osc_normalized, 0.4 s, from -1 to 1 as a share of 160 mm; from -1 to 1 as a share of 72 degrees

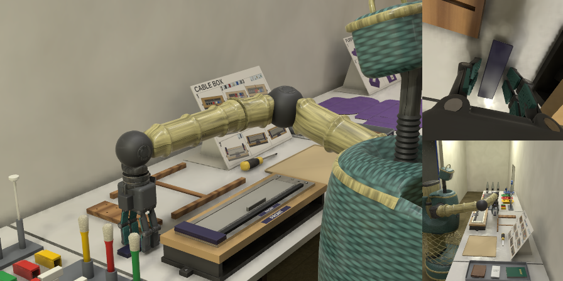R 572 302 22, 0 0 -100, -97 -25 0, 56. Base. Camera -621 964 698, 77 -57 -30, -60 -80 -2

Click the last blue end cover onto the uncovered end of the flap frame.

[0.000, 0.000, 0.000, 0.000, 0.000, 0.000, 1.00, 0.000, 0.000, 0.000]
